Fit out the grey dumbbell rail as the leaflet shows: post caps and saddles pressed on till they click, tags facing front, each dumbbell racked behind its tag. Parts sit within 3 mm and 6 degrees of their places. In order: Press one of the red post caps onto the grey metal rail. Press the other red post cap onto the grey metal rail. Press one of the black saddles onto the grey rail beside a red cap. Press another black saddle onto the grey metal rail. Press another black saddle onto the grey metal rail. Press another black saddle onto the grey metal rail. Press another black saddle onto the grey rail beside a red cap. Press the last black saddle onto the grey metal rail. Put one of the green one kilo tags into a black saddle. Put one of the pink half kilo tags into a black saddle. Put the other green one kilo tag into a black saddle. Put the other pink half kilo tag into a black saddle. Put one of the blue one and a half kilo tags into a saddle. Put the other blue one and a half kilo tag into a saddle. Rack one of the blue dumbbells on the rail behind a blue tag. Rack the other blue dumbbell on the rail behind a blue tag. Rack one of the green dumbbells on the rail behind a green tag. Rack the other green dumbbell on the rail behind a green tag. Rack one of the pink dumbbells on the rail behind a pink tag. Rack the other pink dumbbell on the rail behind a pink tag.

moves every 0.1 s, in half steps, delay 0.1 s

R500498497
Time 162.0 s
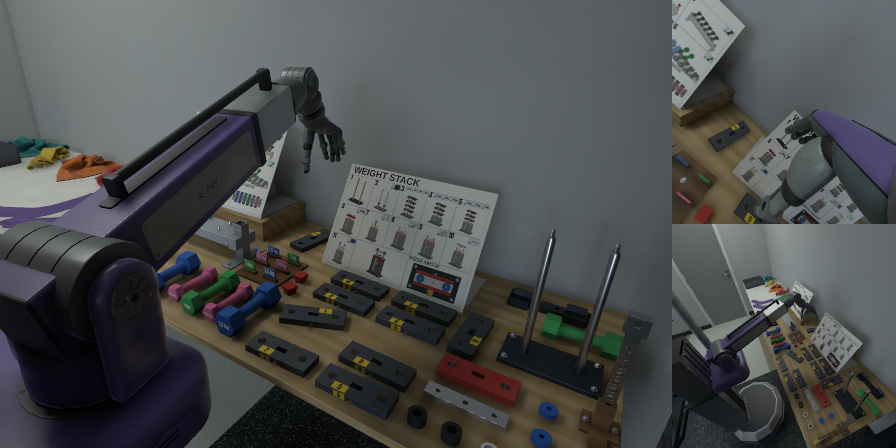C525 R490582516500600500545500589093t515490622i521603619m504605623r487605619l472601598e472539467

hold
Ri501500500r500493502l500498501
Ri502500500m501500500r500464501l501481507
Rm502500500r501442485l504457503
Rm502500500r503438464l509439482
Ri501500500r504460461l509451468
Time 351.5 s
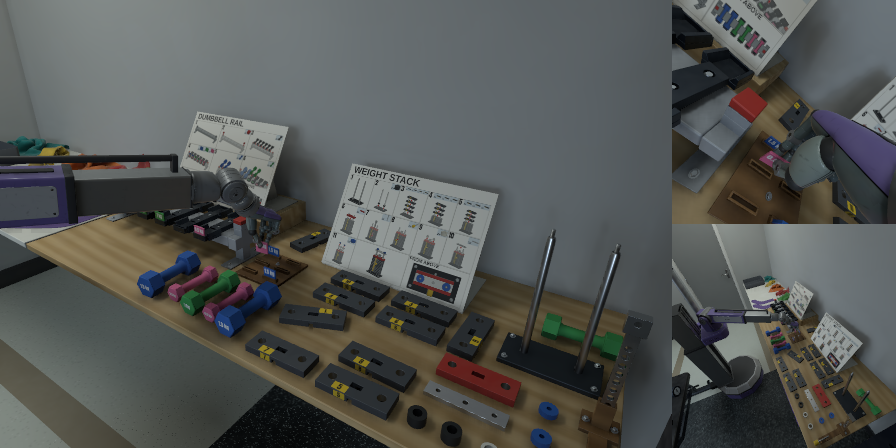C525 R451640520501600500554500584000t515539622i523553621m506555622r492529566l483531557e418588480

R492408499
R480412504
R455426508
R432448514499500498500
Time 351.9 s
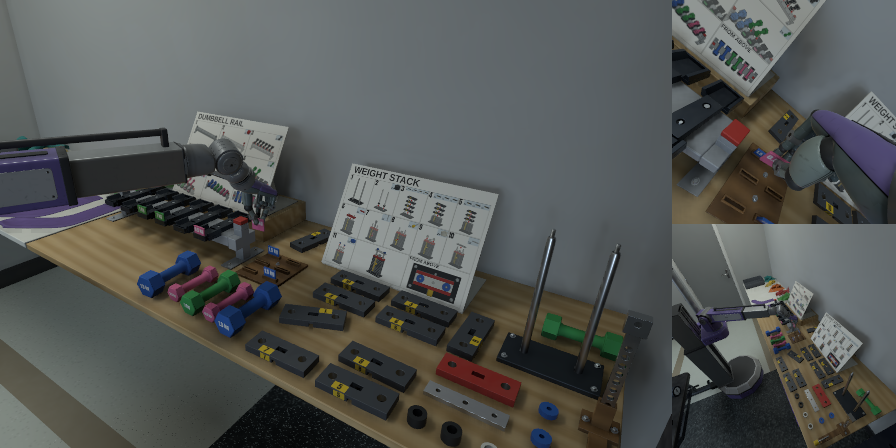C525 R448622520501600500554500584000t515539622i523553621m506555622r492528565l483531556e416574480

R409470518497498497500
R388484524496498495500
R374494525496500495500
R368500528496500495500
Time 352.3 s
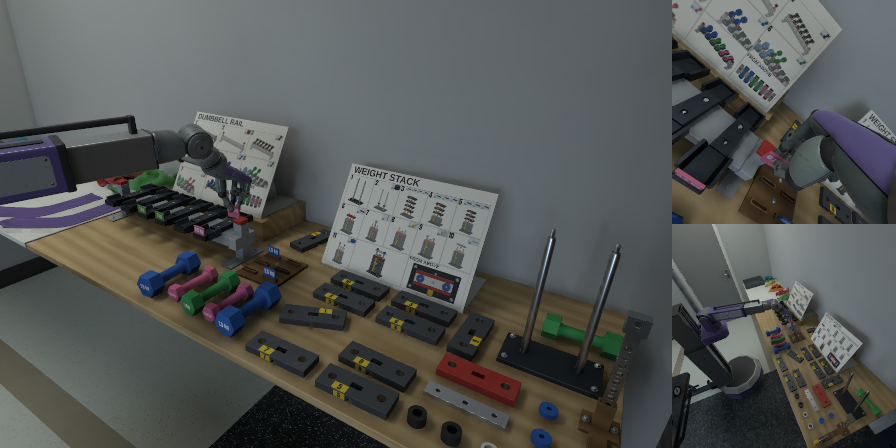C525 R429617524504600498554500584000t515539622i523553621m506555622r492528565l483531556e399567483

R371504525496498495500
R374510525497498497500
R385524524497500497500
R403540520497500497500
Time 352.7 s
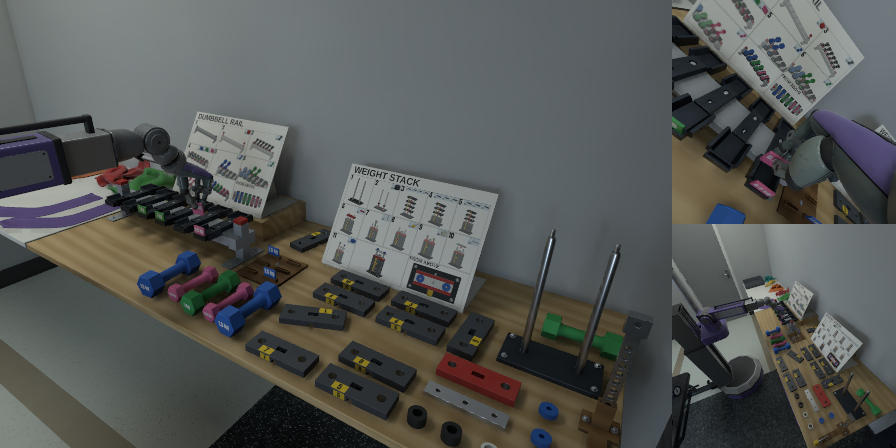C525 R403619530507600496553500585000t515539622i523553621m506555622r492528565l483531556e374568487

R429542514
R455534508500498500500
R475520505
hold
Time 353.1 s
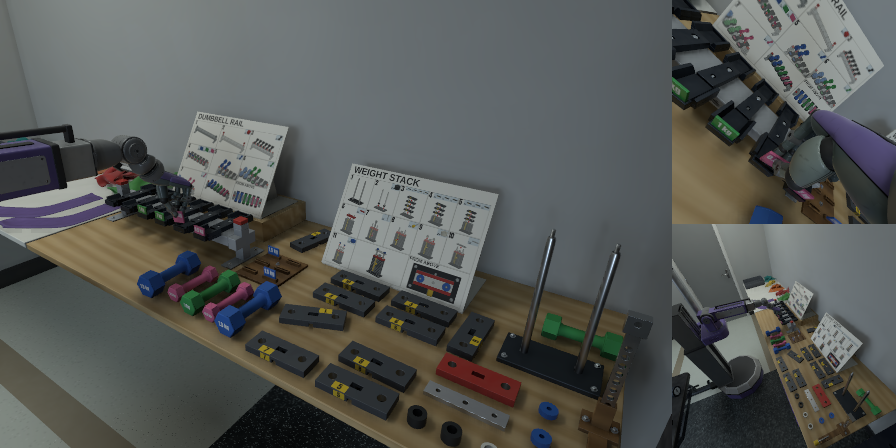C525 R390626533509599495553500585000t515539622i523553621m506555622r492528565l483531556e360575489

R499500498500500500500
hold
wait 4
R502500499501510502500
R503502497503518503500
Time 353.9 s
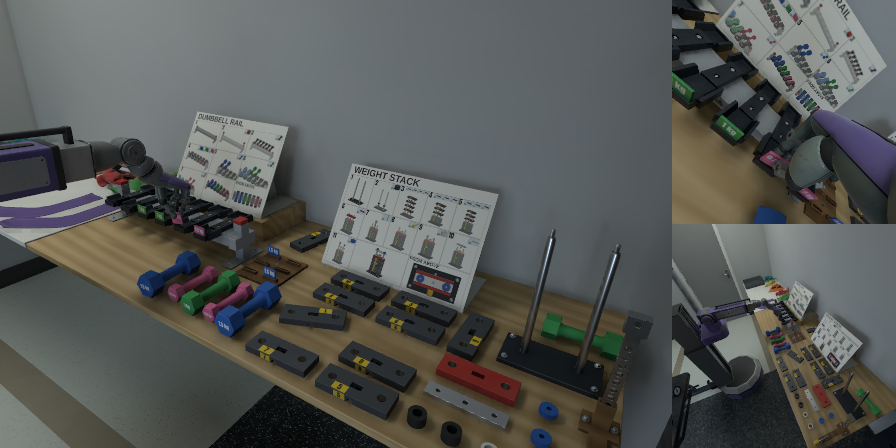C525 R389627533509599495553500585000t515539622i523553621m506555622r492528565l483531556e359576489

R503502497
R502502499
R502502499
R503504500
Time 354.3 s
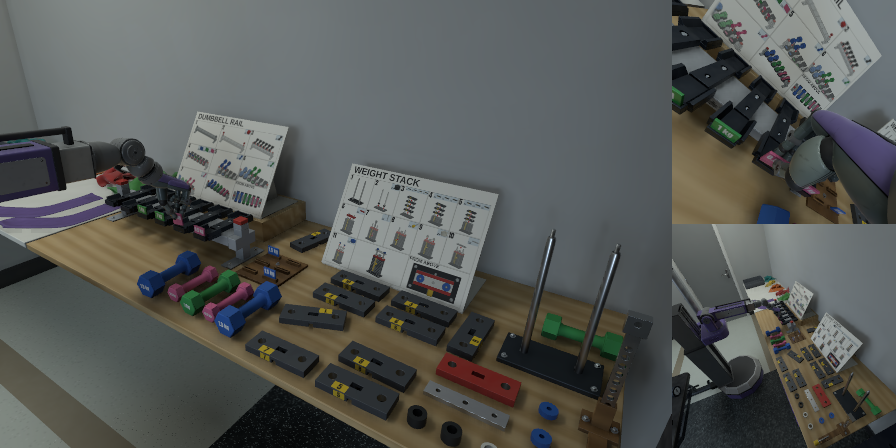C525 R389628533507600495560500580000t515539622i523553621m506555622r492528565l483531556e358576490

R504504499
R504506499
R503504500
R503504500
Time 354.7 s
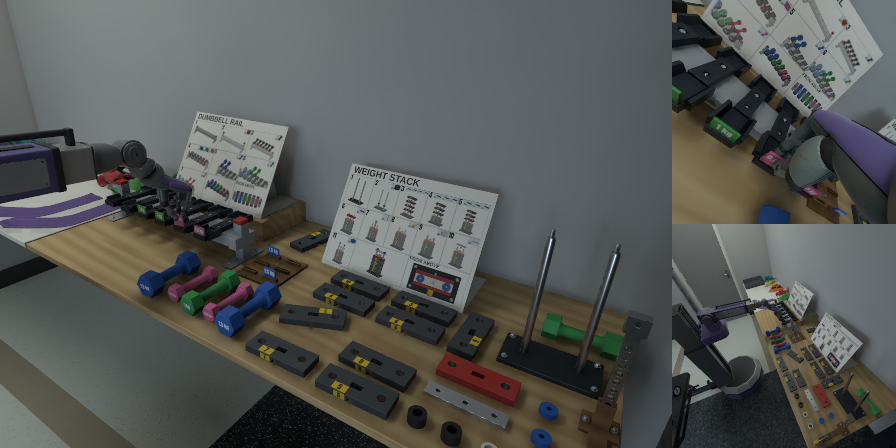C525 R390629533507600495559500580000t515539622i523553621m506555622r492528565l483531556e359577490

R500502500501502502500
R496502498503502503500
R497506497505500506500
R502510496506500511500
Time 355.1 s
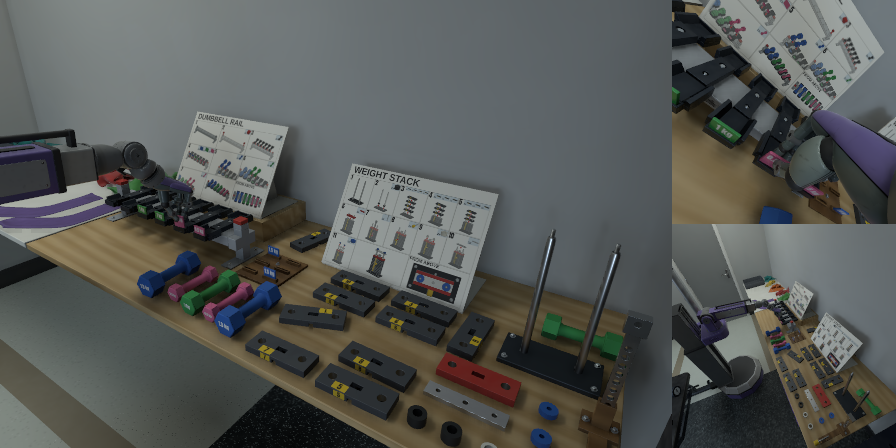C525 R390630533506600496560500580000t515539622i523553621m506555622r492528565l483531556e359578490

R505512496507500512500
R505510496506500511500
R502506496
Rt504512496m500496499r500501498
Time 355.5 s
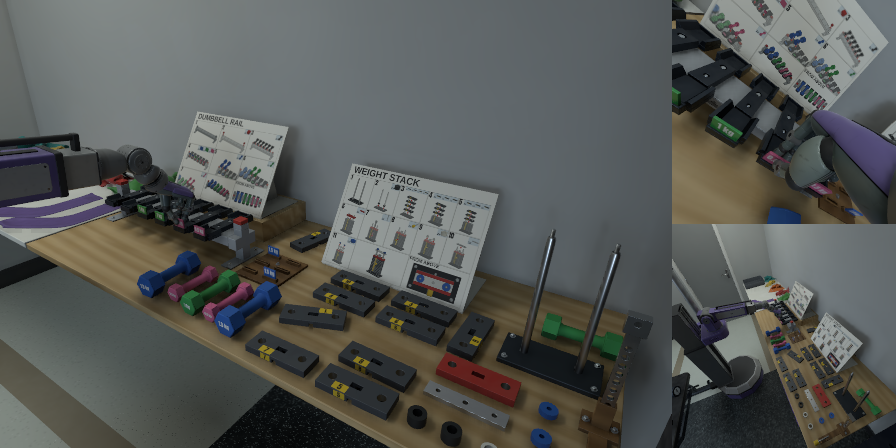C525 R390632533499600500560501580000t515539622i523553621m506555622r492528565l483531556e362580488

hold
hold
hold
R500502500t502509497i499496499m500497499
Rt501503499i500499500m500499500r500500499
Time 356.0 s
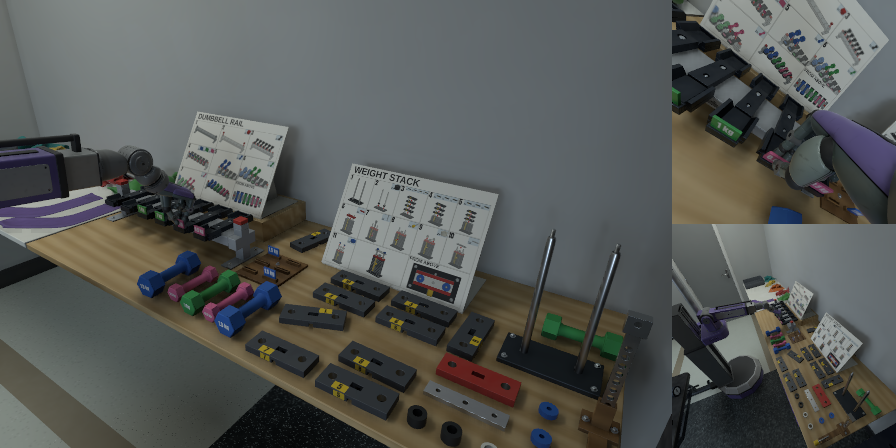C525 R390632533498600500560501580000t515540622i523553621m506555623r492529564l483531556e363580488

Rt500499500i500501500m500501500r500500501l501500500
Rr500500501l501500500
Rt500499500m500501500r500500499l499500500
Ri500501501m500501500r500500499l499500500
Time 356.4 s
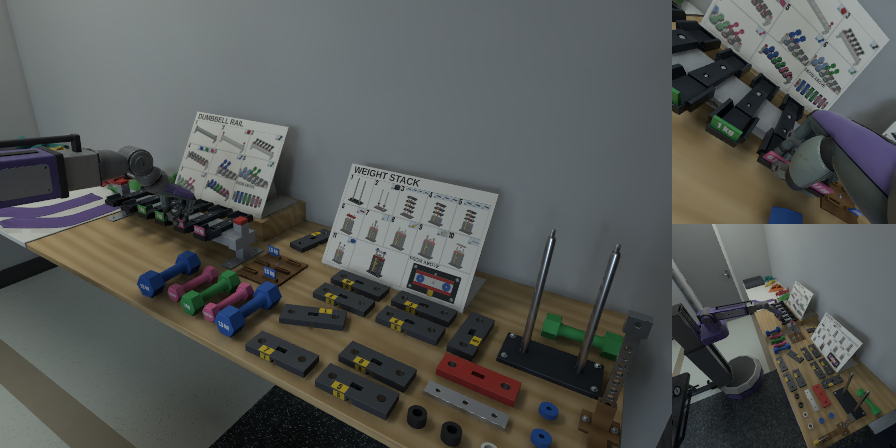C525 R390633533498600500560501580002t515538622i524554621m507556623r492529565l483531556e363580488

Rt501497500i500503501m500503500
Rt501493500i500509502m500507500r500500503l500500502
Ri500509502r499501506l500500508
Rt500496500i500506501l500501510
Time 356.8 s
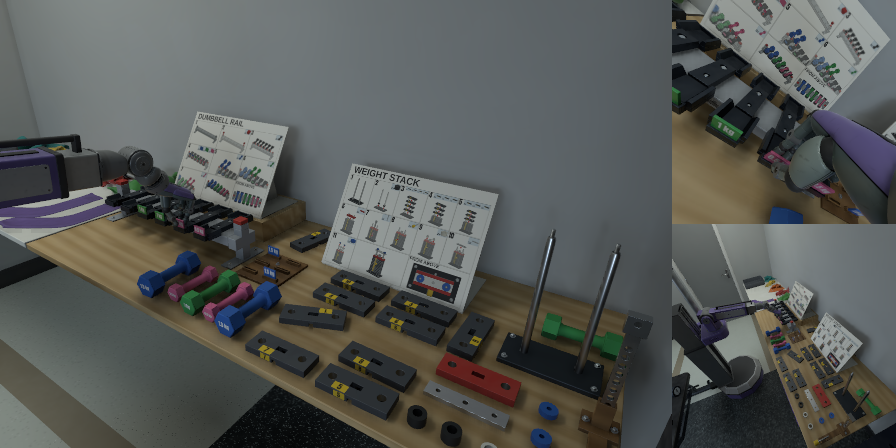C525 R390633533498600500560501580009t515535622i523558622m507559623r492529565l482531556e363580488

R500494497m500502500r499502508l500501510
R500484497r500501507
R511470494l501500504
R524454488r500501503l500501502
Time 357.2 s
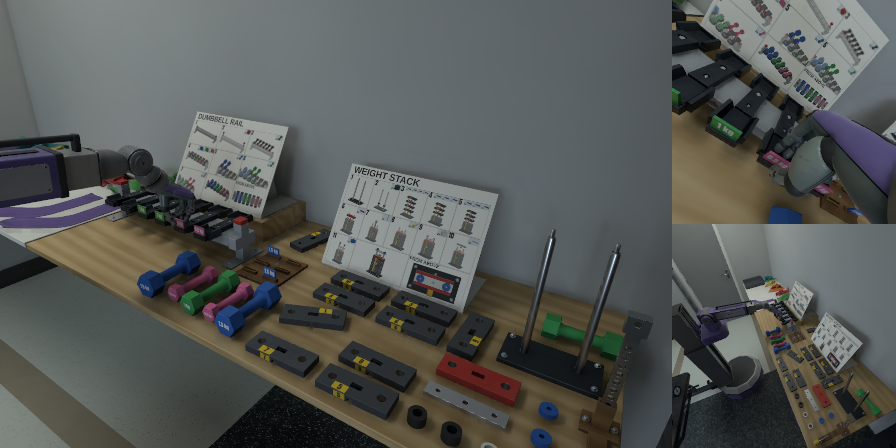C525 R390632533498600500560501580018t515531622i523564623m507564623r491531575l482531567e363579488

R544454477500498500500l500501502
R564464468l500501502
R587482458500496500500
R603492449
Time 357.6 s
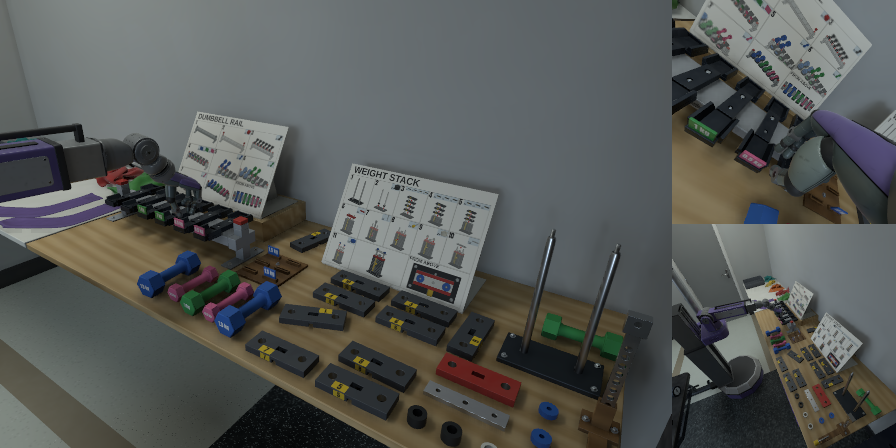C525 R399624529498600500559501581018t515531622i524564623m507564623r491532578l482532570e370573485

R615498442500496497500
R620500441
R620510441500496497500
R620524441
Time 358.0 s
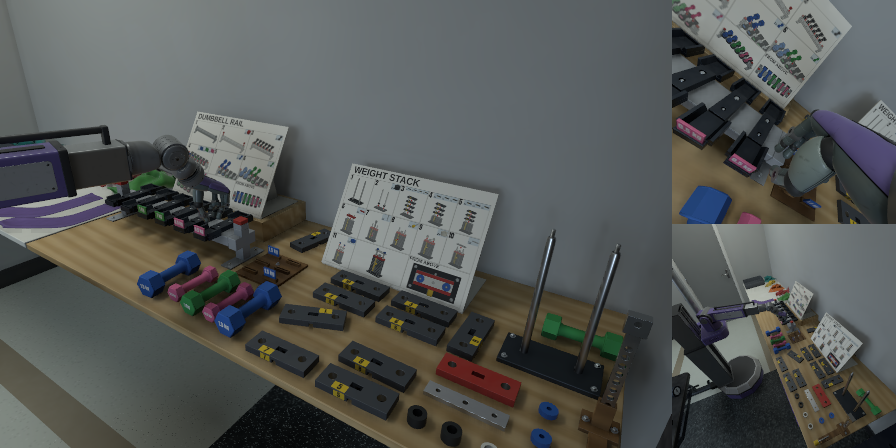C525 R421623518499600500557500582018t515531622i524564623m507564623r491532578l482532570e389572477

R620544441499496498500
R617562444
R603574449499498498500
R587574458500498497500
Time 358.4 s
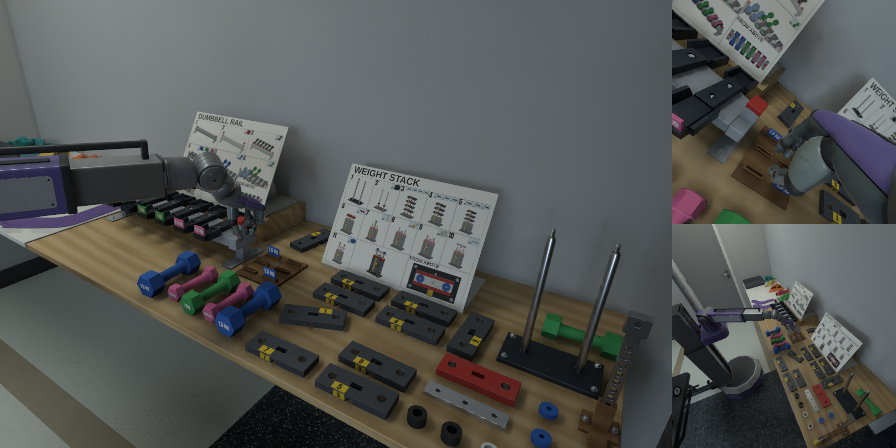C525 R445631506499600500555500584018t515531622i524564623m507564623r491532578l482532570e412579468

R560558469
R538538480
R518518490
R506506495
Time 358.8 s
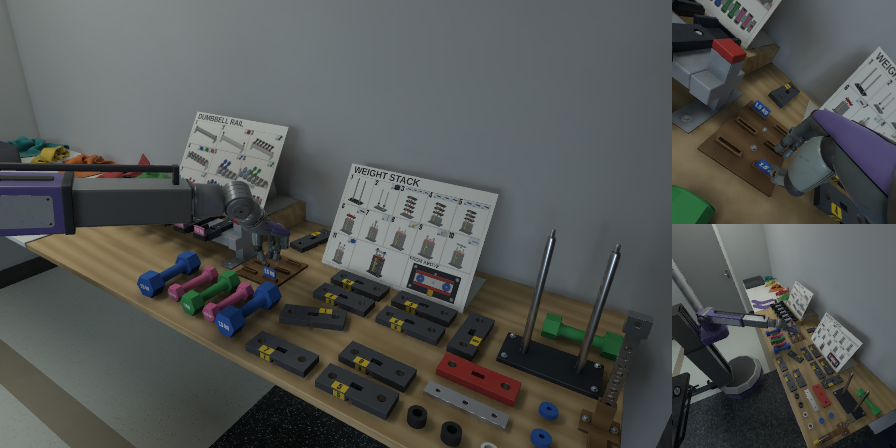C525 R459644500500600500554500584018t515531622i524564623m507564623r491532578l482532570e425590463

hold
hold
R500498500500498500500
hold
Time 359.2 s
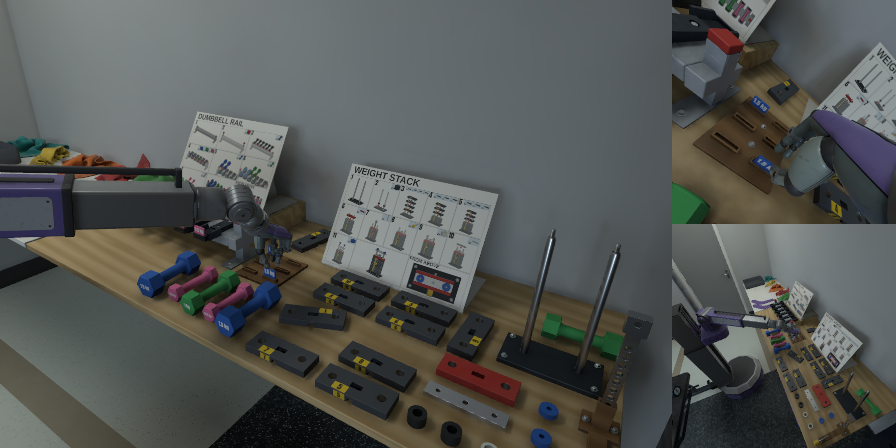C525 R460645499500600500554500584018t515531622i524564623m507564623r491532578l482532570e426591463

R500498500500500500500
hold
hold
hold
R499498498
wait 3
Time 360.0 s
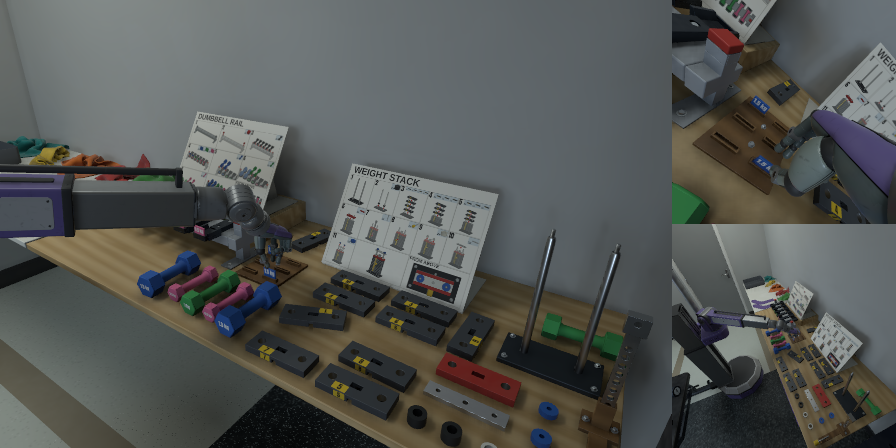C525 R460645499500600500553500585018t515531622i524564623m507564623r491532578l482532570e426591463

R494504499t500504500i500497500m500497500
R489512499t500506500i500496499m500495500
R492520499i500496499m500495500
R496524498t500505500i500497500m500495500
R500522500t500505500i500499500m500495500
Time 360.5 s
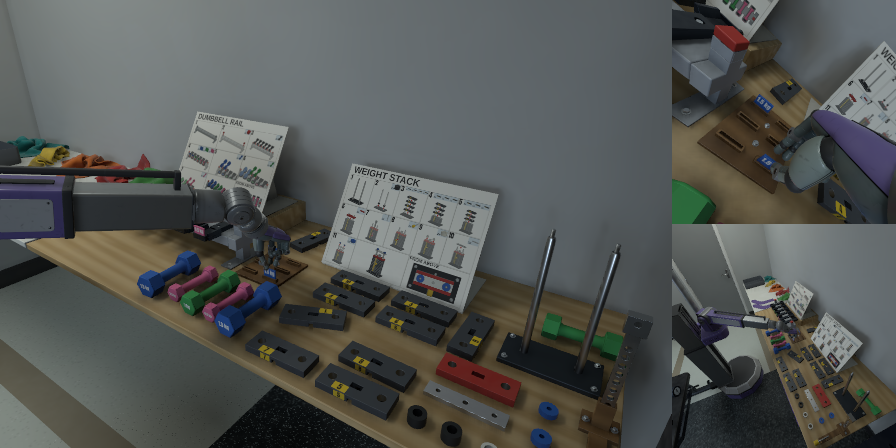C525 R459647499500600500553500585009t515536622i523560622m507560623r491532578l482532570e425593463

R499518498t500505500m500495500
Rt500505500i500498500m500495500
R499502498t500500499i500496499m499500500
Ri500496499
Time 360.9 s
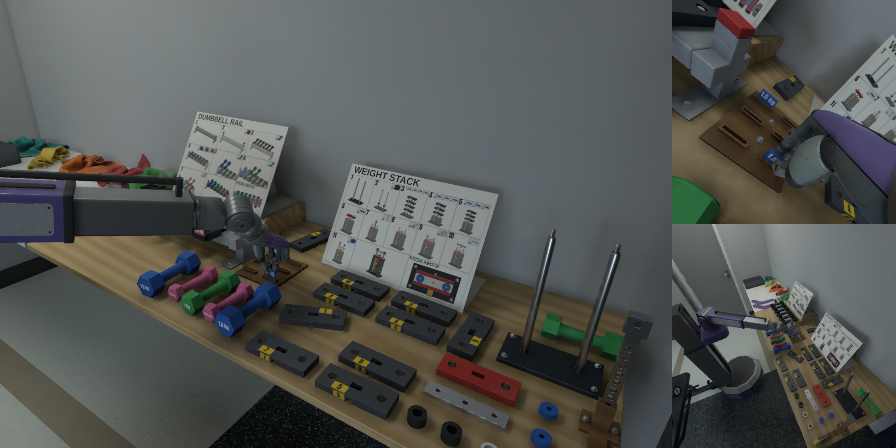C525 R459651499500600500553500585003t515539623i524559622m507555624r491532578l482532570e425596463

Ri500496499m500500499
Rt500503499i500501500m500497499
Rt501509497i499500500m500495498r500499498l500500499
Rt501513495i499498499m500494497r500499496l501499496
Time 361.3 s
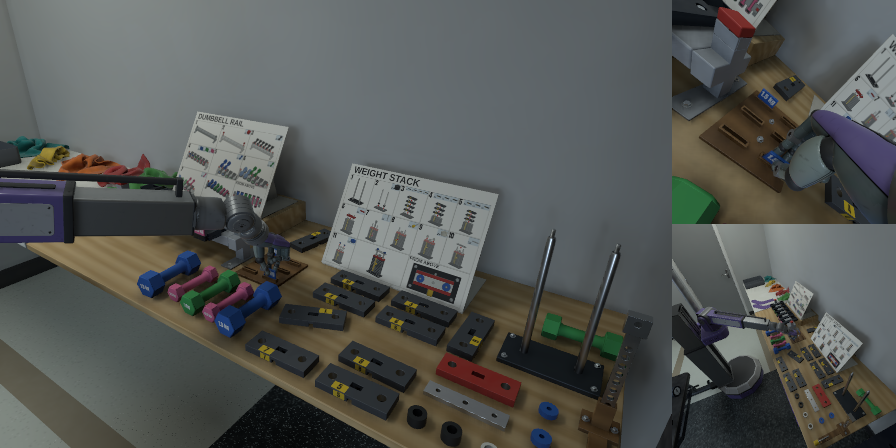C525 R459651499500600500553500585002t515538622i524555621m506556623r491532578l482532570e425596463

Rt501513495i499495498m500493497l502499496
Rm499493497r500499496l502500496
R500496500t501511496r500499496l502500496
R500490500r500499496l501499496
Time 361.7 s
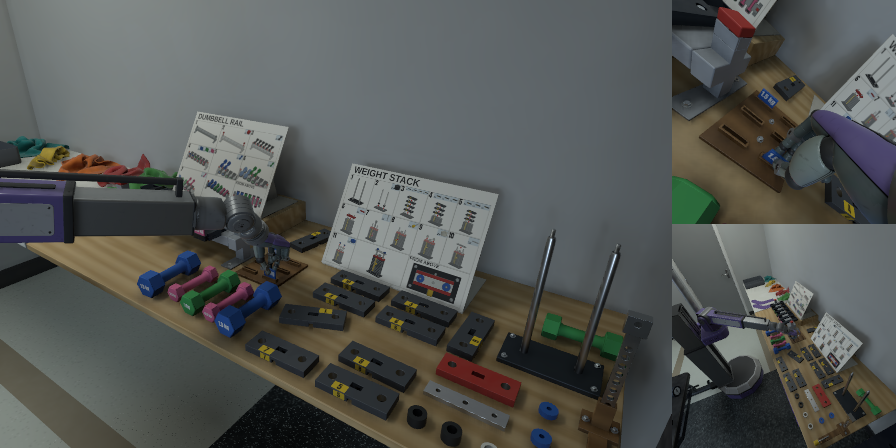C525 R459651499500600500553500585000t515541621i523556621m507555623r492531575l483531566e425596463

R499484498r500499496l501499496
R499480498i499496499r500499496l500499496
R497478500
R497476500i499495499r500499496l500500498
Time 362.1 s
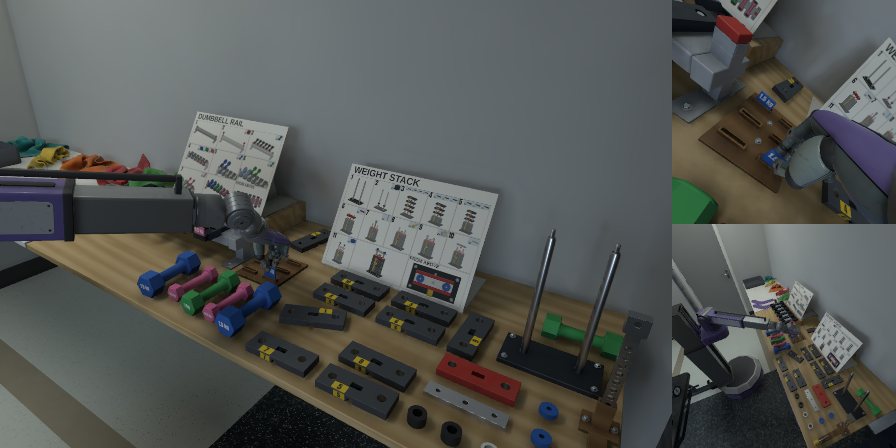C525 R459649499500600500553500585000t515541622i523556621m506555623r492529571l484530561e425594463

R491466505r500499496l500501498
R480448511
R460428520r500500496
R437414531499500498500
